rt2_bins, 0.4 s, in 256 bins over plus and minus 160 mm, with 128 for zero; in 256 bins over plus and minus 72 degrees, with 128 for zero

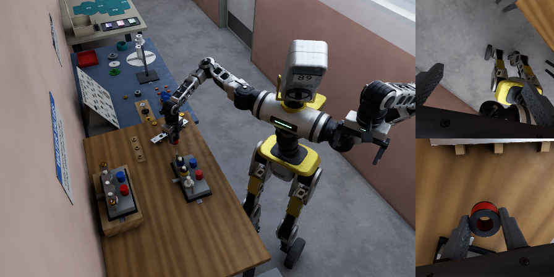R 216 -526 925, 0 -1 -100, -100 -3 0, 39. L 273 296 1381, 0 0 -100, 0 -100 0, 110. Base. Camera 1062 353 2097, -56 -44 -70, -59 80 -3

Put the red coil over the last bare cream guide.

0 159 170 181 128 128 137 175 128 128 128 128 128 128 0 128 128 128
